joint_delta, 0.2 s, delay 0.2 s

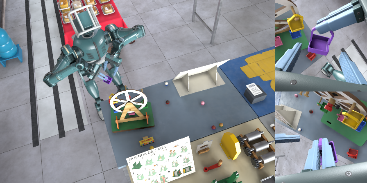R joints 104 45 -69 99 -79 76 47, 505 -106 403, 40 54 -74, 31 -84 -44, 5. L joints 116 21 -84 83 -61 71 7, 473 -53 413, 14 -58 -80, -88 -44 16, 76. Torso joints 334. Base. Camera 1586 -423 1631, -54 28 -79, 56 83 -9

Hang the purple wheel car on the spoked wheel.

R504487508492514501501497 B500500500
